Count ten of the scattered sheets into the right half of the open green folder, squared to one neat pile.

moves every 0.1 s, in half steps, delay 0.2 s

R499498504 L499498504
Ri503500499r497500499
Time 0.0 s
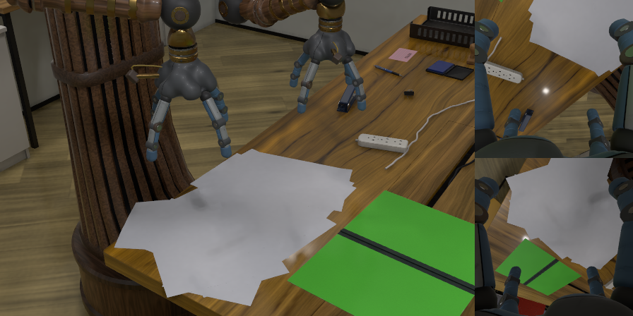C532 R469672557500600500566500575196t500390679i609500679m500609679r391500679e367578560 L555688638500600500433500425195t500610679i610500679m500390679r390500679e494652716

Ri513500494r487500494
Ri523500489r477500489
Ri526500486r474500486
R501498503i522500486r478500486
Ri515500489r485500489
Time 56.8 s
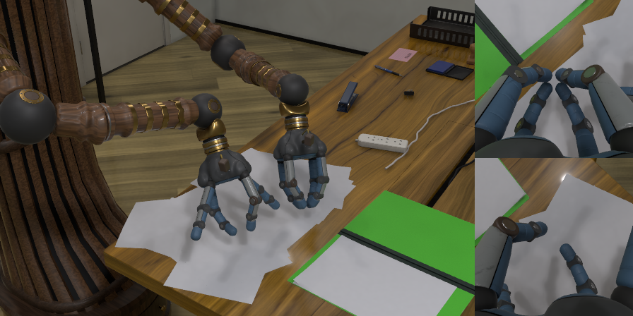C532 R491728546526580447426552542036t500472679i646500658m500528679r354500658e389643526 L535733571510581442441458431015t500517679i517500679m499483679r482500679e486686707

R460534499 L489542483e488508479
R482538502 L496538494e489508488
R496530501 L497526501e492506493
R499516502 L497516503e496502494
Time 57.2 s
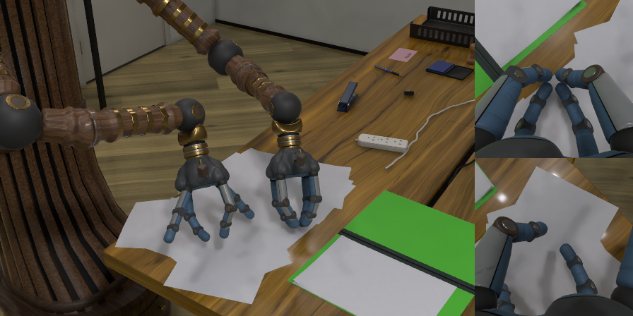C532 R480734546520581445423548542036t500472679i646500658m500528679r354500658e386646525 L532742565510581442441458431015t500517679i517500679m499483679r482500679e484688702

R497506501
R497502501
hold
Lm498497501
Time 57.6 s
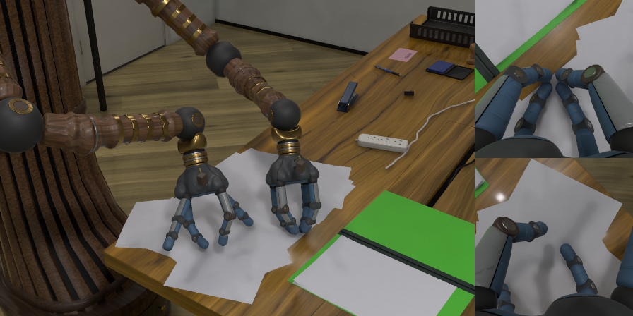C532 R480738546520581445423547543036t500472679i646500658m500528679r354499658e386647526 L532744565510581442441458431013t500517679i517500679m501484678r484501678e483689702

Rr500501500 Lr498498501
Lr498497501
R499498502
R501498503 Lm497496501r497497501
hold
Lr497497502
Lm497496502r497497502
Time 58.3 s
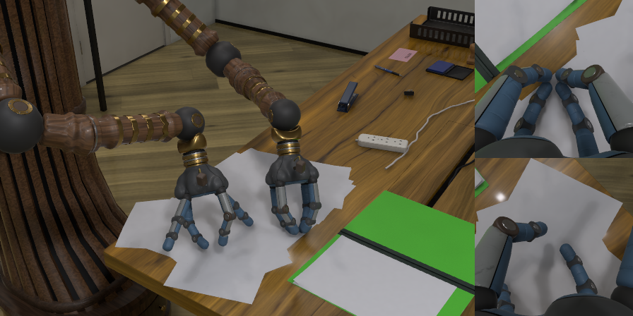C532 R480738546520581445423547543036t500472679i646500658m500528679r354500658e386647526 L532744565510581442441458431014t500517679i517500679m501484678r484501678e483689702

Lm496496502
Lr496497502
Lm496496502
Lm496496503r496496502
R497500501499498502500t500496500m500504500
R490500505499492502500t500493500m500507500 Lr496496502
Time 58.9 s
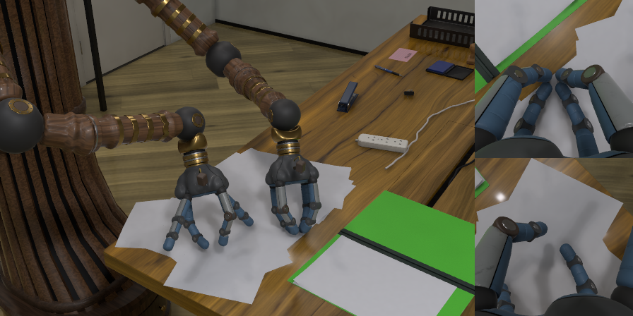C532 R480738546520581445423547543036t500472679i646500658m500528679r354500658e386647526 L531744565510581442441458431014t500517679i517500679m501483678r484500678e483689702

R483498511500484500500 Lr496496502
R477498517500474500500
R472500520498468499500 Lr496496502
R471500522500468500500
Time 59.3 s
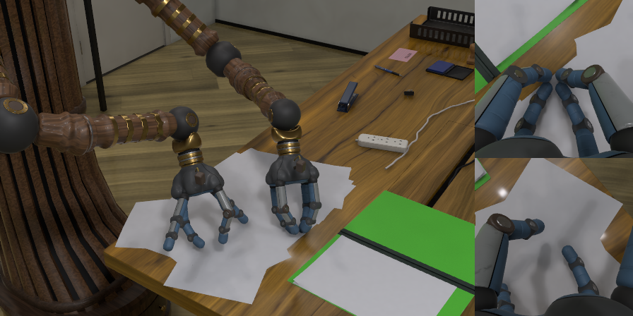C532 R477738548526582448418547533049t500466679i646500658m500534679r354500657e382645523 L532744565510581442441458431014t500517679i517500679m500483679r483500679e483689702

R474498525499468502500r501501500
R476498527499468502500 Lm496495502
R475500529500468500500r500502499
R476502532500468500500
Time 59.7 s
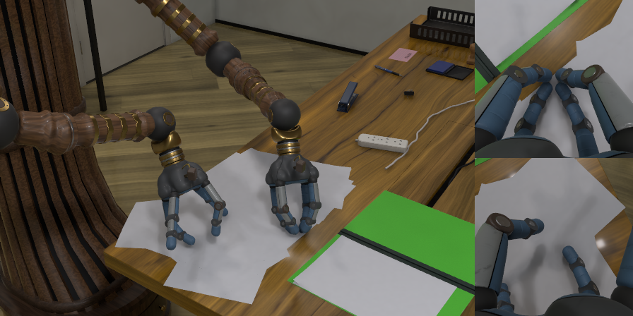C532 R472738553536581455413547515050t500465679i646500658m500535679r355500658e377642520 L532744565510581442441458431014t500517679i517500679m500483679r483500679e483689702

R478500533500470500500
R483500526500476500500r500501500
R490500518500484500500r501501501
R495500509 Lr495496502
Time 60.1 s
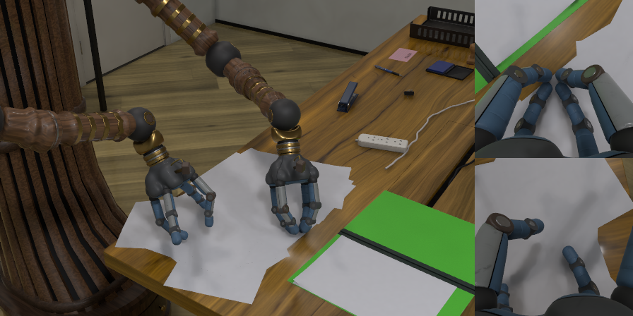C532 R468738560547581465412548493050t500465679i646500658m500535679r355501657e370637516 L532744565510581442441458431014t500517679i517500679m500483679r483500679e483689702

Rr501501501
hold
Rr500501501 Lm496494502
R499494502 L499498502m497494503
R499482502r499500500 L497484501
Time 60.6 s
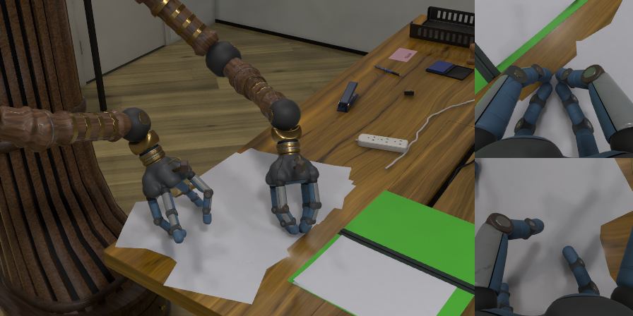C532 R467738561548581467412548491050t500465679i646500658m500535679r355500658e370637515 L532744565510581442441458431014t500517679i517500679m500483679r483500679e483689702

R494468498497502501500 L486468497501502498500
R481456493499510502500r499499499 L461456484501506498500m500499500r501501500
R468456489500520500500 L436456471500510500500m502504498r503503499e505490485
R459470484500524500500 L419470465500514500500m503505498r504503499e503494480
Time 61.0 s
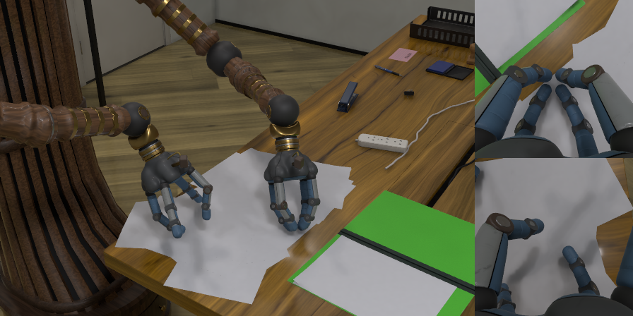C532 R465732561546582465412547494050t500465679i646500658m500535679r354500658e369633514 L528738563509581442439459432020t500517679i517500679m497478681r479497680e484688702

R454486480500526500500r498500498 L414486461500514500500r503502499e496500475
R453494477498528499500 L412496461499514502500m501502499e491502471
R454496480497530501500 L410496460499516502500e490500469
R453498482499530502500 L411496463500516500500e490500467
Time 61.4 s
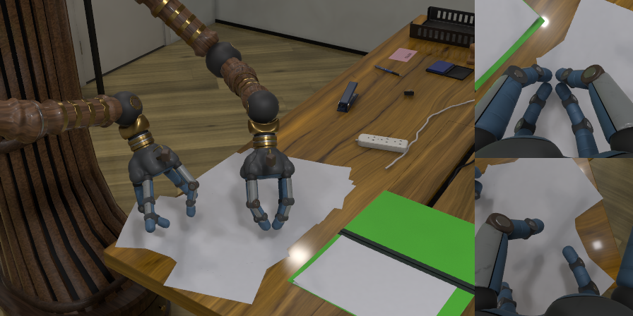C532 R457728556540582458412547509050t500465679i646500658m500535679r356500660e365633513 L512734556504581441433459438015t500517679i517500679m500482679r482500679e483688699

R453500482500528500500 L412498461500516500500e489500464
R454502480498528499500 L412500461500514500500e490500463
R454504480497528501500 L412504461500514500500e488500462
R454510480499528502500 L411508463497514501500e486500461
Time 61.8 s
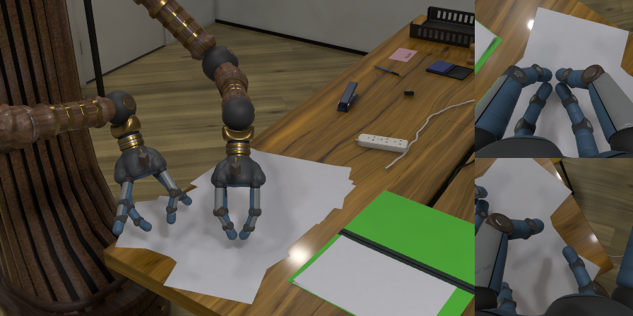C532 R445728551529581449417548530050t500465679i646500658m500535679r356500660e359638513 L489734546497581442426459447015t500517679i517500679m500483679r483500679e480688690

R460518482499526502500 L421516466497514501500
R470536488499518502500 L441532475500510500500
R483542494499510502500 L463540485500506500500
R494534500 L482534496
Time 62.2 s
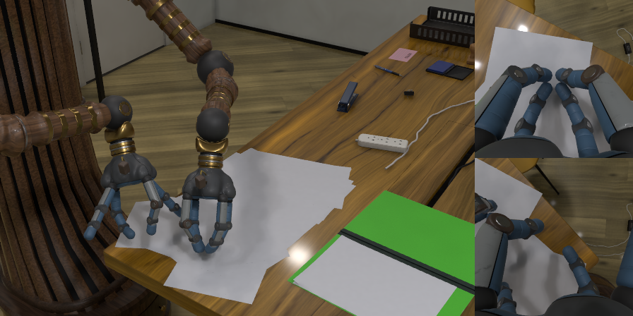C532 R436733546518582445424547544050t500465679i646500658m500535679r356500660e355644513 L472739538491581442421459454015t500517679i517500679m500483679r483500679e477689683

R499520504498502499500 L495522502
R501508504 L501510504
R499502510500502500500r497500497
R494502523500506500500r496501496 Lr498499500
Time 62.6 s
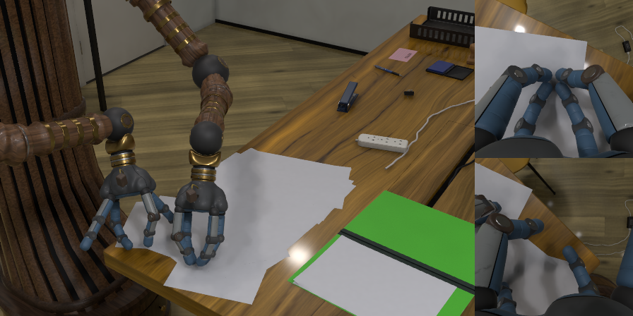C532 R435738546517581444425547546050t500465679i646500658m500535679r356499660e355647514 L470744537490581442421459456014t500517679i517500679m501484678r484501679e474691683

R491500544499512502500r495501495
R488500564499520502500r494501494 Lm498498501
R485500579499524502500r494502493e556554539 Lr498498501
R485498586497524501500r493502493e577534540
